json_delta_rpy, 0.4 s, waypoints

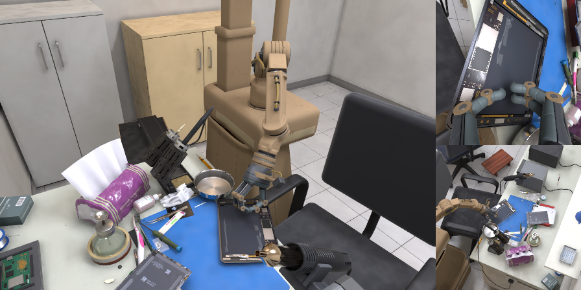R 441 -326 763, 29 -54 -79, -12 -84 53, 6, tips 0 -11 109, 10 9 109, -10 10 109. Camera 892 -659 1337, -73 40 -55, 49 87 0

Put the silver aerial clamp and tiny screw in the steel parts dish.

{"arm": {"position": {"x": 14.8, "y": 10.3, "z": -1.5}, "rotation": {"roll": -0.1, "pitch": -0.3, "yaw": 1.2}, "grip": 0.08, "thumb": {"thumb_x": 0.0, "thumb_y": -2.0, "thumb_z": 1.3}, "index": {"index_x": 0.0, "index_y": -0.2, "index_z": 0.0}, "middle": {"middle_x": 0.0, "middle_y": -0.4, "middle_z": 0.0}}}
